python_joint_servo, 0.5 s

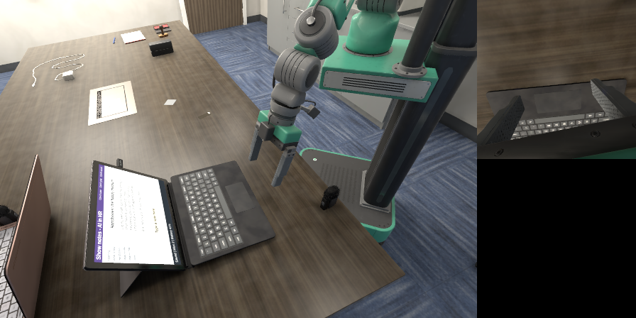R joints -75 26 31 79 7 27 18, 251 548 84, 19 25 -95, -79 61 1, 100. Torso joints 535. Camera 108 988 570, 32 -64 -70, -92 -38 -7
arm.servo_j([-1.304, 0.462, 0.548, 1.370, 0.128, 0.466, 0.321])
arm.gripper.move(0.100)
torso.move(0.535)

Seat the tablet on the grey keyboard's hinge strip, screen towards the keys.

arm.servo_j([-1.399, 0.201, 0.648, 1.619, 0.276, 0.102, 0.379])
